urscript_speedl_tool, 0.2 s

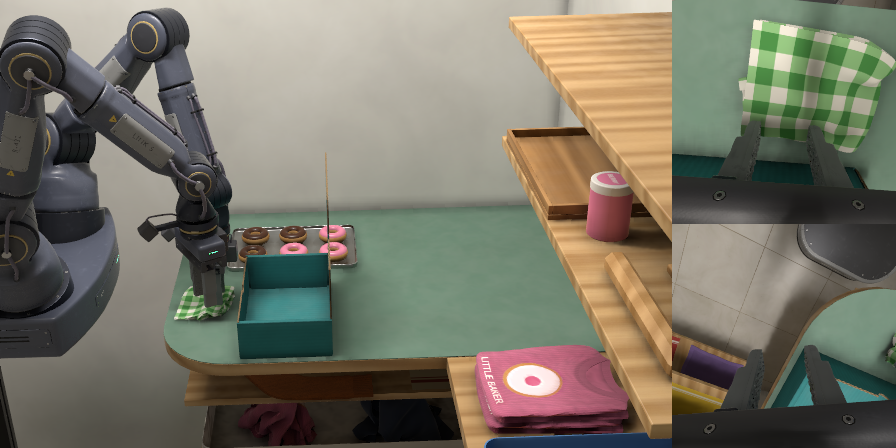R -248 818 1411, 0 100 0, -52 0 85, 35. L -262 957 1656, 0 100 0, -2 0 100, 40. Base. Camera 1000, -1 44 90, 100 2 0

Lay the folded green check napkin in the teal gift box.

speedl(in_tool([0.000, 0.000, 0.000, 0.00, 0.00, 0.00]), a=5) # right
rq_move(173) # right
speedl(in_tool([0.047, 0.145, -0.099, 0.44, 0.01, 0.00]), a=5) # left
rq_move(162) # left
set_base([0.000, 0.000, 0.00])
